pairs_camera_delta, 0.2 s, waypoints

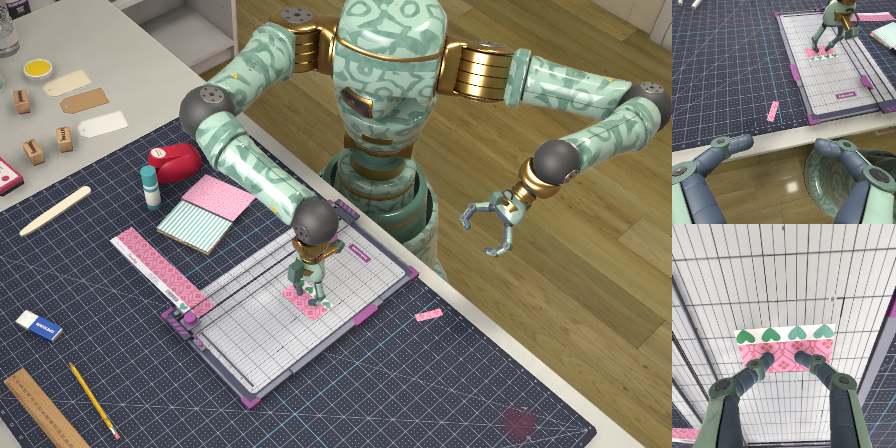R -48 114 1271, -11 68 73, 70 57 -43, 15, tips 0 -13 97, 0 13 97. L 212 28 1224, -66 69 30, -48 -69 54, 42, tips 0 27 84, 0 -26 85. Camera 1838, 5 -64 -77

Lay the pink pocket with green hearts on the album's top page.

R: position x=+30 y=-12 z=+13 rotation rx=+1.1 ry=+1.1 rz=-0.3 grip=+1 thumb thumb_x=+0 thumb_y=-1 thumb_z=+0 index index_x=+0 index_y=+1 index_z=+0 | L: position x=+0 y=+0 z=+0 grip=+1 thumb thumb_x=+0 thumb_y=+0 thumb_z=+0 index index_x=+0 index_y=+0 index_z=+0
